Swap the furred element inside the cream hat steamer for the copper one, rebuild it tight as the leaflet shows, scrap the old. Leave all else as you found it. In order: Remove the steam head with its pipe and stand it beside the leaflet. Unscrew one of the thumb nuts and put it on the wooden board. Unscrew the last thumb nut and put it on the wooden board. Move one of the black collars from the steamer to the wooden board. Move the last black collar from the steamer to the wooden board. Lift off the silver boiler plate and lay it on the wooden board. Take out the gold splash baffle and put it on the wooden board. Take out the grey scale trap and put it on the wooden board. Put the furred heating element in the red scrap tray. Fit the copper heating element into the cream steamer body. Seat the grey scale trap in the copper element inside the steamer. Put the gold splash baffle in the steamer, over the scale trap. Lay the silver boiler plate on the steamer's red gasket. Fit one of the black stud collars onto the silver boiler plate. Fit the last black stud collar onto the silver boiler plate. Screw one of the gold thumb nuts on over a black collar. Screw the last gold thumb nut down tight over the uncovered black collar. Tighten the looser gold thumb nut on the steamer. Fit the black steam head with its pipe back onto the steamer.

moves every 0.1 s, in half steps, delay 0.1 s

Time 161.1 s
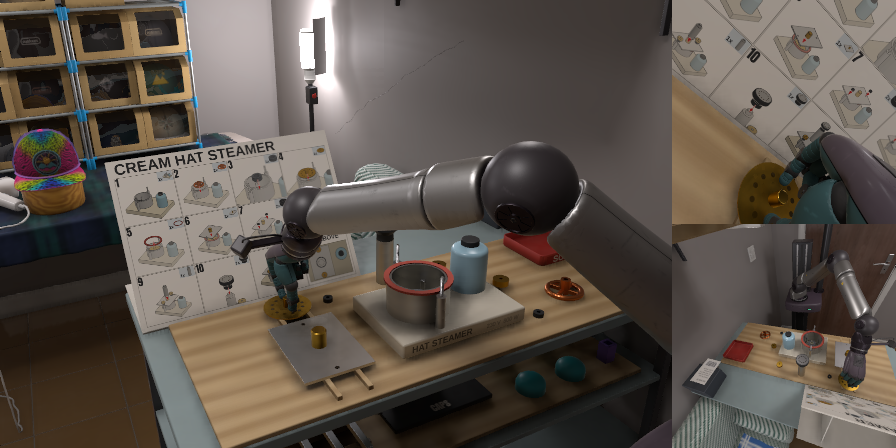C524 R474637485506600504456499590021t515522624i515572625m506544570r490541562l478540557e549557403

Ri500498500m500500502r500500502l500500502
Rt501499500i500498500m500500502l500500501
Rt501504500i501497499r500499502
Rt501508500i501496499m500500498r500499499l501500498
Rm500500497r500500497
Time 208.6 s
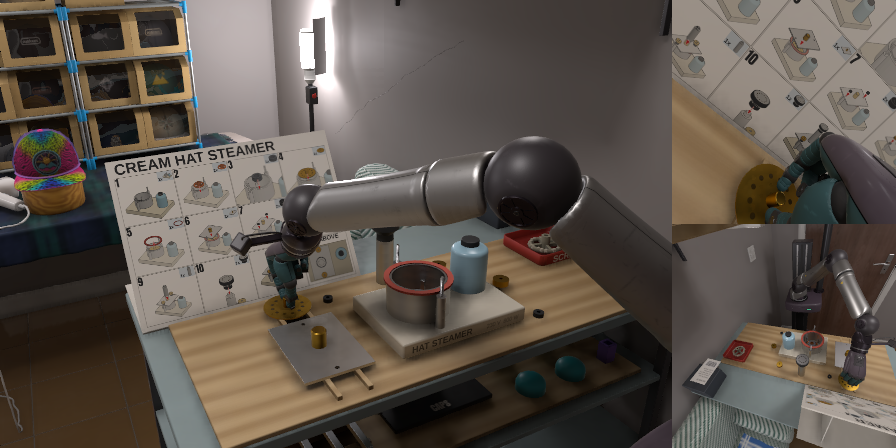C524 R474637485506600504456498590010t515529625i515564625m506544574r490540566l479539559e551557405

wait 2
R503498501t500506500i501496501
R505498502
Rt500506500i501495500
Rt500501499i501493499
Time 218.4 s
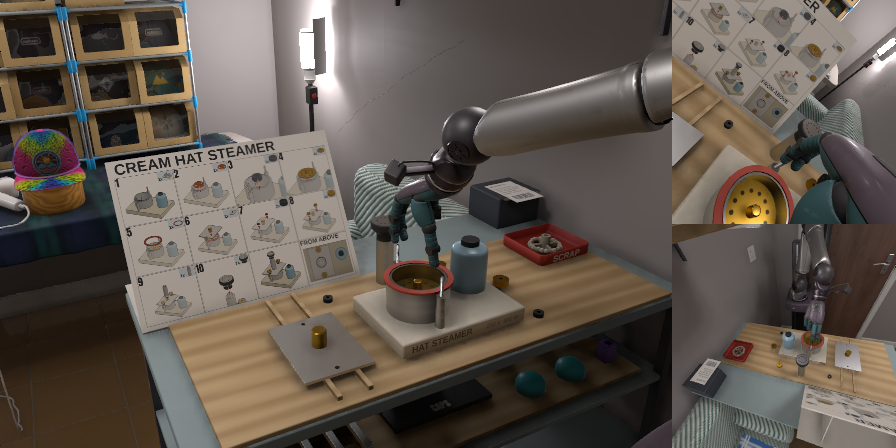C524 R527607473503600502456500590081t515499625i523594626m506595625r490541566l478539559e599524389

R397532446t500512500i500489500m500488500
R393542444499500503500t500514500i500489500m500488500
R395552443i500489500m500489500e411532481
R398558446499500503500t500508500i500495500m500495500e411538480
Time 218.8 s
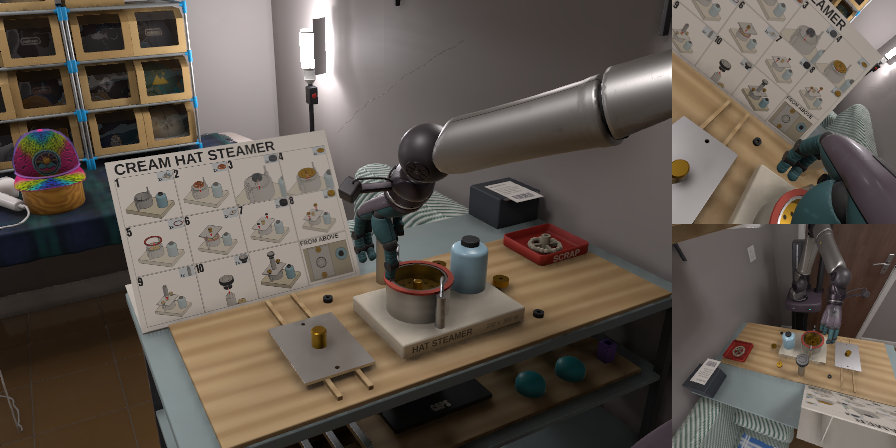C524 R510612465503600501456500590053t515513625i523581626m506580625r490541566l478539559e588527388

R410562452499500503500t500502500i500495500m500496500
R424564459500500504500t500498500i500499500m500499500
R446560471t501503499i500495499m500496499r500500499l500500499
R468552481499502503500t501500500i500499500m501500500r500499500l501500500
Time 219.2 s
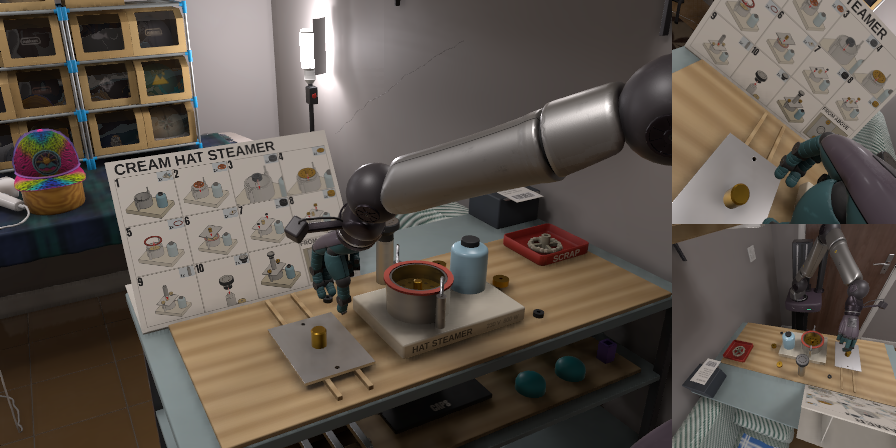C524 R494622457501600501457500590040t515519625i523574626m506574625r490541566l478539559e574534385

R485532491t500505500i500497500m500498500r500500499
Rt500499500i500501500m500501500r500500501l500500501
Rt499500500
Rt500499500
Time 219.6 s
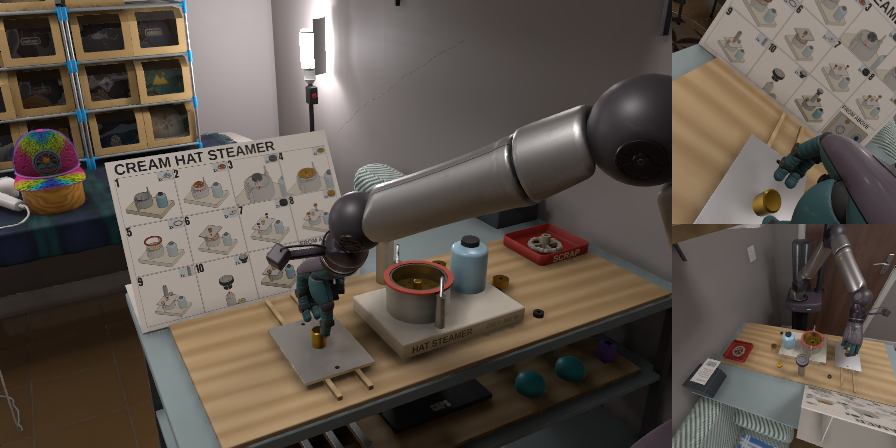C524 R489629454501600500457500590035t515522624i523572625m506572625r490540565l479539559e568537385

hold
hold
R502514499
R502528499
R502538499
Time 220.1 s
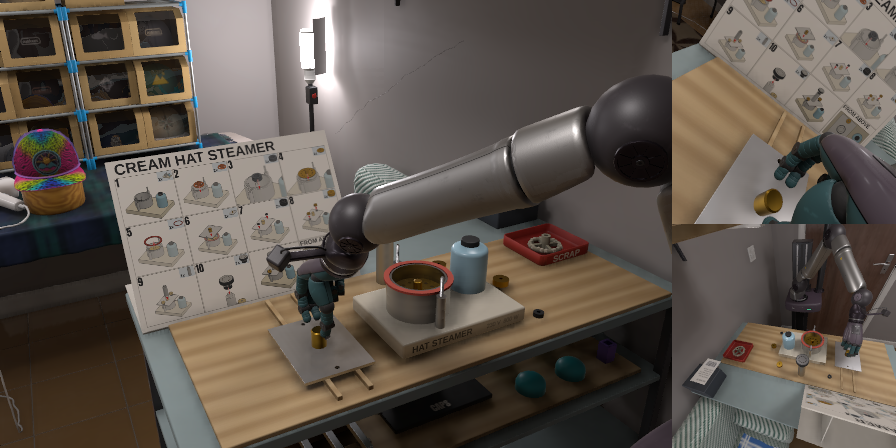C524 R489631454501600500457500590037t515521624i523573625m506573625r490540566l478539560e568537385

R502534499
R502522499
hold
hold
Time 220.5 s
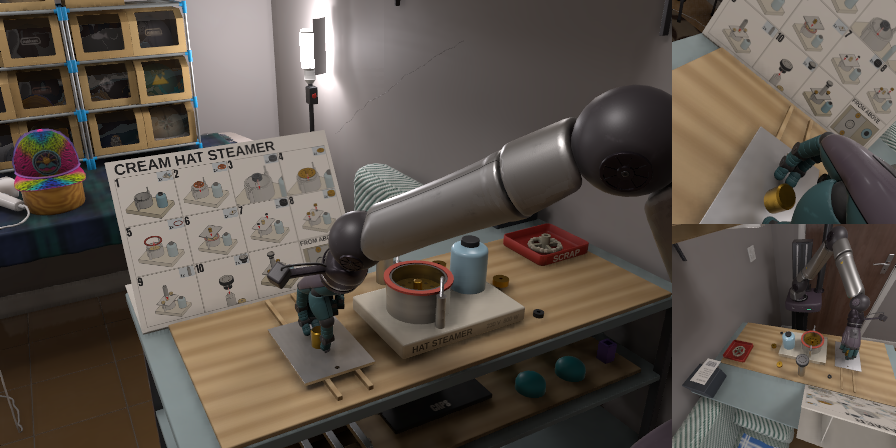C524 R489636454501600500457500590037t515521624i523573625m506573625r490540566l478539560e565540385

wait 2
R504498500t500505500i500496500m500496500
R507498501
Rt500505500i500496500m500496500
Rt500504500i500496500m500496500
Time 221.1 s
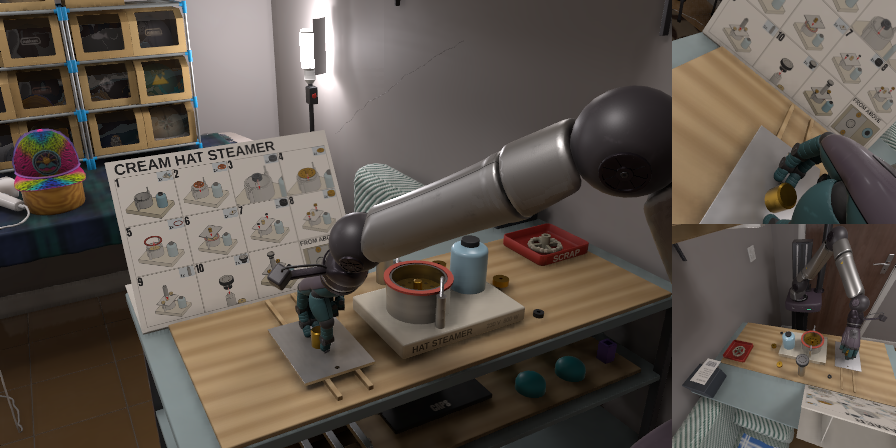C524 R489636454500600500457500590031t515524624i523570625m506570625r490540566l478539560e565540384

Rt500504500i500496500m500496500
Rt500504500i500496500m500496500
Rt500504500i500496500m500496500
Rt500499500i500498500m500496500
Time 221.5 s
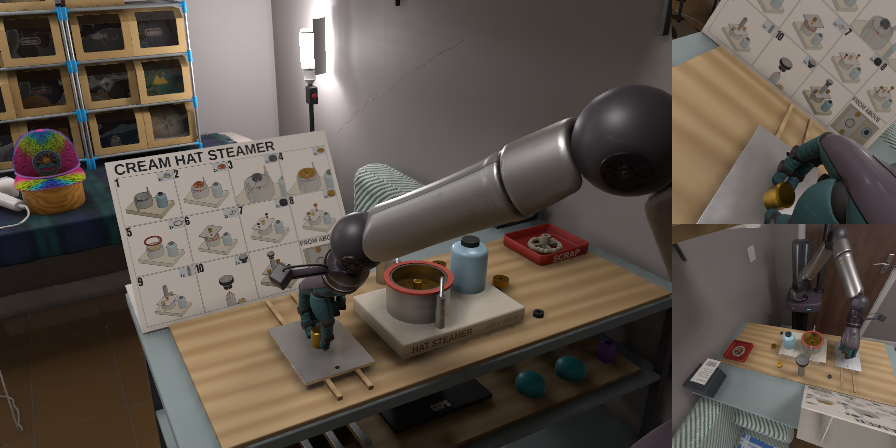C524 R489636454500600500457500590022t515529624i523566625m506566625r490540566l478539560e565539385

Ri500501500m500496501
Rt500503499i500498499m501500500
Rt501510498i500495499m500498499r500500498l501500498
Rt501512497i499494498m500497497r500500497
Ri499495499m500496498l501500497
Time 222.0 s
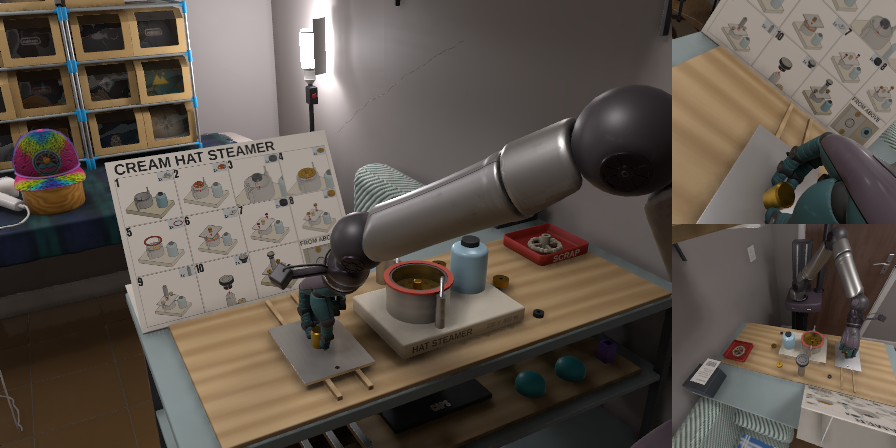C524 R489636454501600500457500590019t515530624i524564625m506563625r490541565l479539559e565539385

Ri499495499r500500497l501500497
R502494499i499494499r500500497
R502490499l500500498
R502480499r499500497l500500498
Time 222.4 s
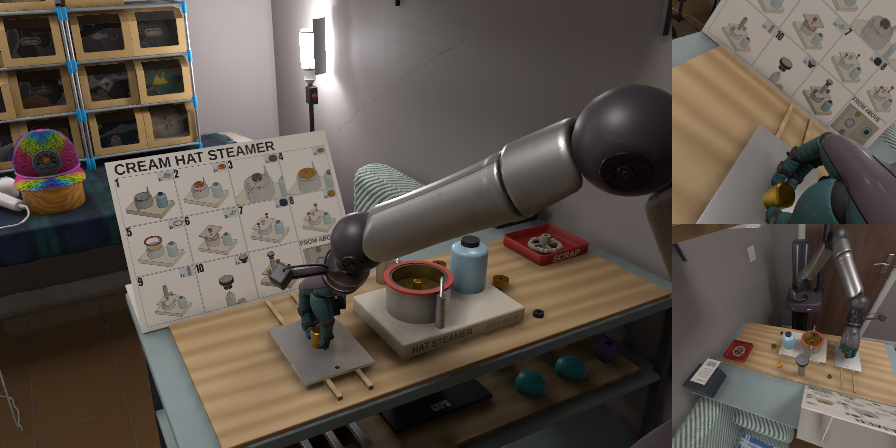C524 R489636454501600500457500590019t515530624i524564626m507563625r491540561l480539556e565539385

R503468501
R505454502t501511497i499493498m499495498r500500497l500501498
R508440503t501512497l500501498
R516422506t501513496i499492497m500494498r500501498
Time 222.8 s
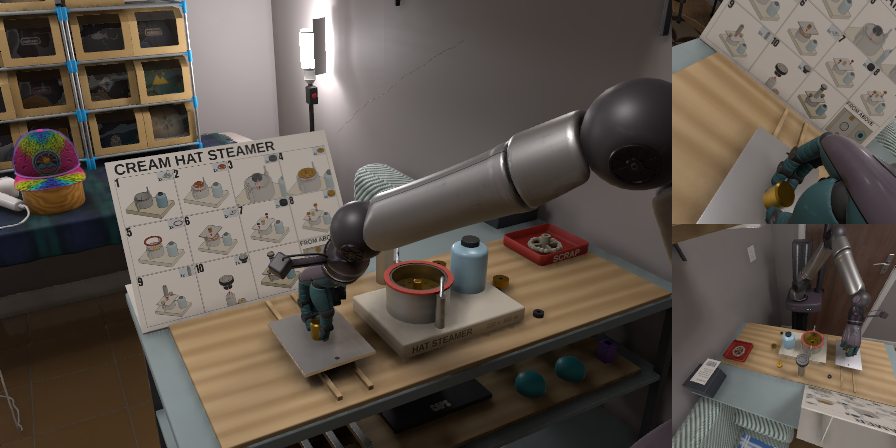C524 R490631454501600500457500590018t515531624i524564626m506563625r490540559l479540553e567538385

R524412509l500501498
R538408517t501514496m500494498
R546414522i499492498r500501499l500501499
R558420528
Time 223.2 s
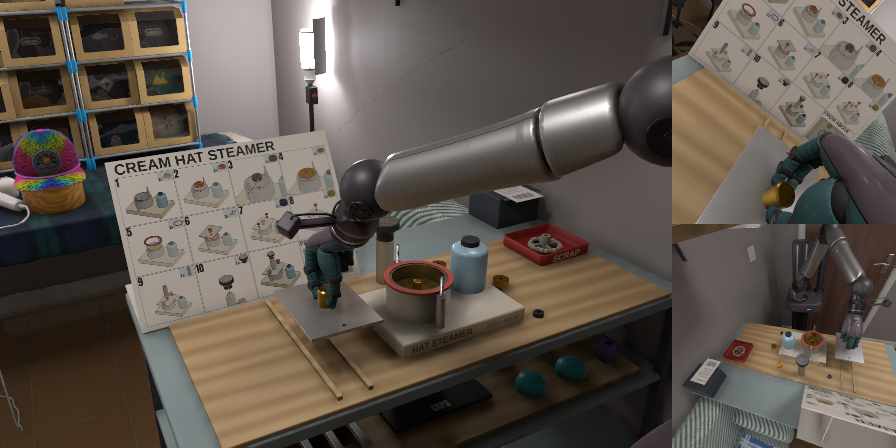C524 R494617456500600500457500590018t515531624i524564625m506563625r490541557l478541551e575533385

R565428531500498500500
R575438533r499501499
R580446535
R585458540
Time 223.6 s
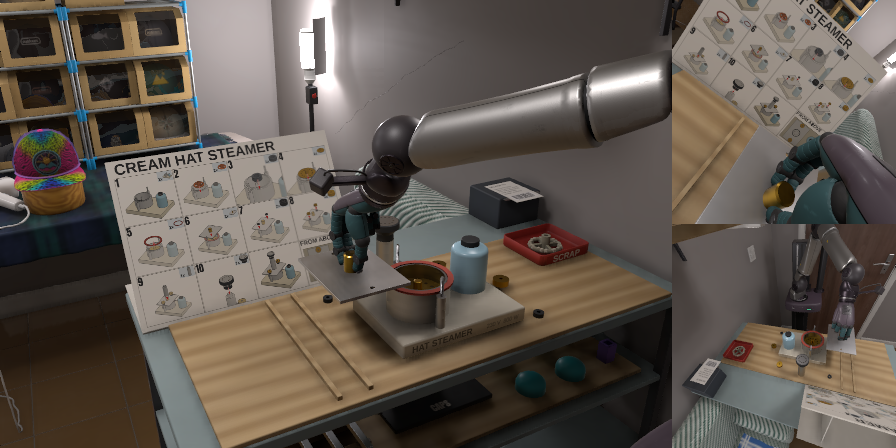C524 R505606462500600500457500590018t515531624i524564625m506563625r490542556l478541551e586528387

R587466541
R587478541
R585488540
R576502535
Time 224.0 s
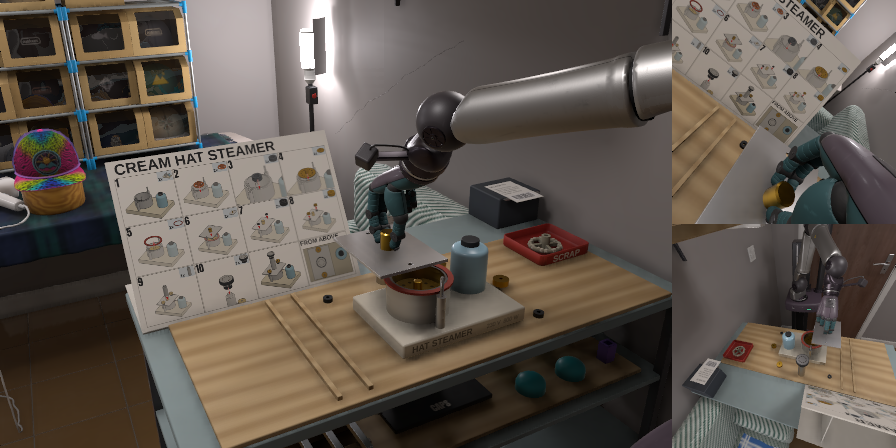C524 R519601469500600500457500590018t515531624i524564625m506563625r490542556l478541551e597524388

R563514530
R545522520
R529524512
R515518504
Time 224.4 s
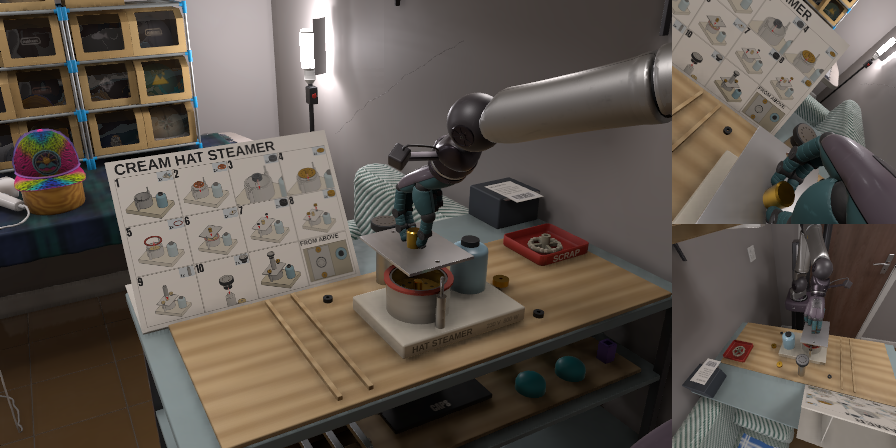C524 R529604473500600500456500590018t515531624i524564625m506563625r490542556l478541551e602523389

R507508501
hold
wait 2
R504498498501500502500
R506502498502500504500t502514496i498491497m500495498r500501500
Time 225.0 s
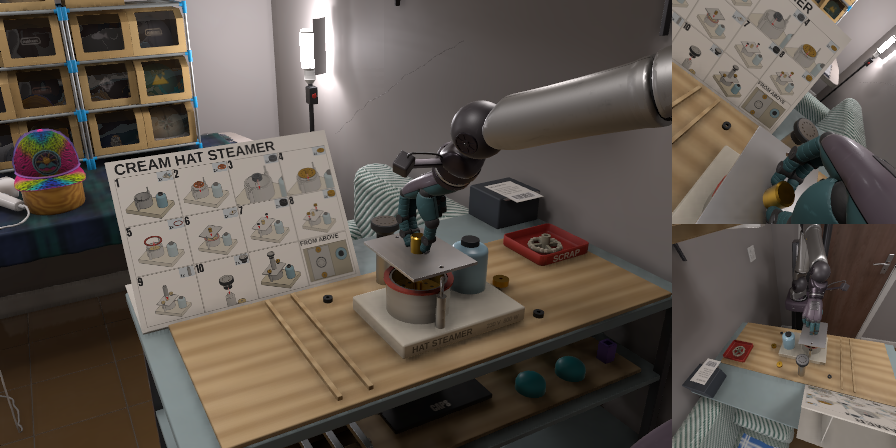C524 R530606474501600500457500590018t515531624i524564625m506563625r490542556l478541551e602523389

R506506498
R506508499502498504500
R504508500
R504508498
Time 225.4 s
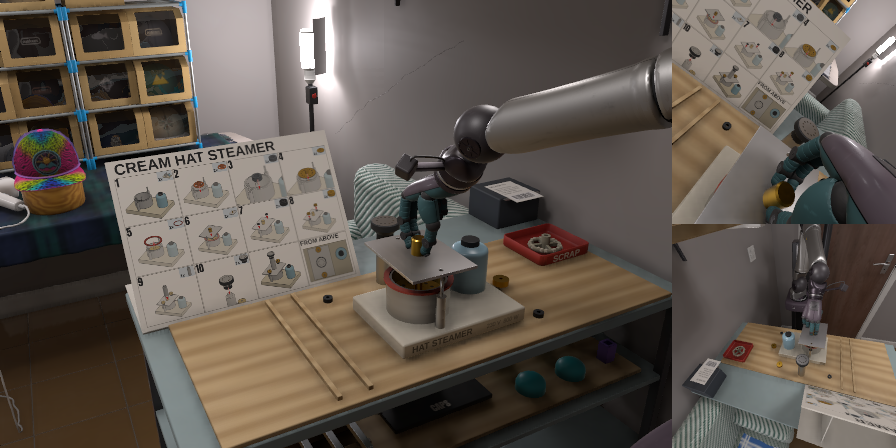C524 R530607474499600501456499590018t515531624i524564625m506563625r490543556l478541551e602523389

R504506498
R504504498
R502504499
R502506499
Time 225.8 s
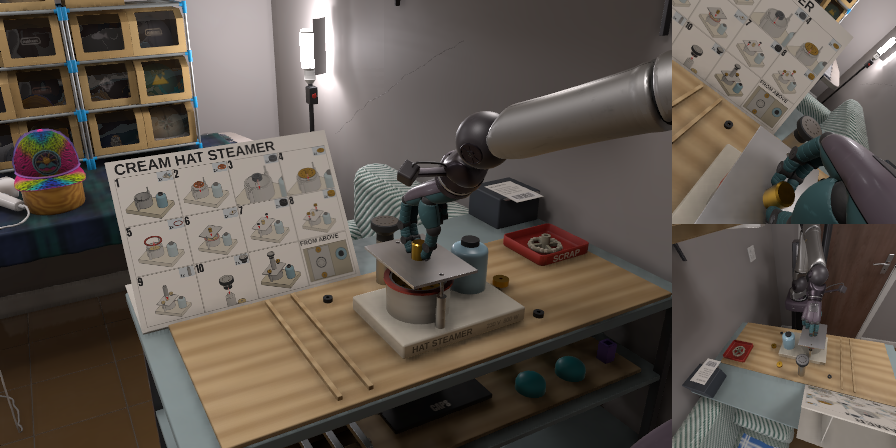C524 R530609474498600501456498590018t515531624i524564625m506563625r490543556l478541551e602523389

R502508499
R504510500
R504512500
R504514498
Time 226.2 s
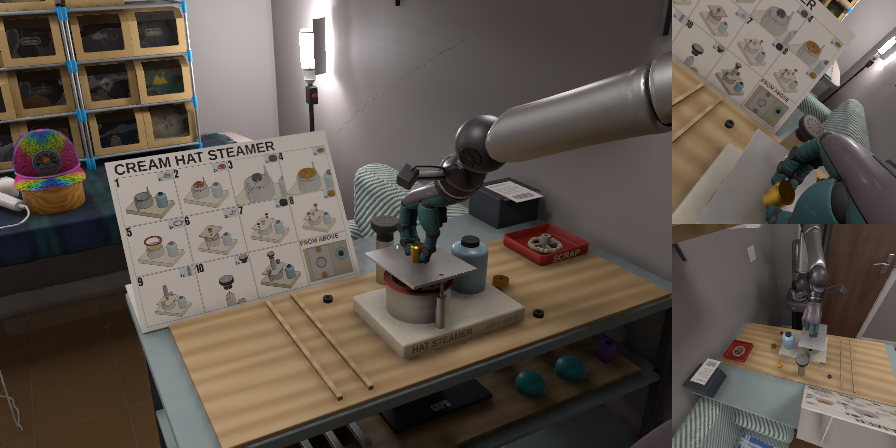C524 R530610474498600501456498590017t515532624i524564625m506563625r490543556l478541551e601523390

R504514498
R502492499
hold
hold
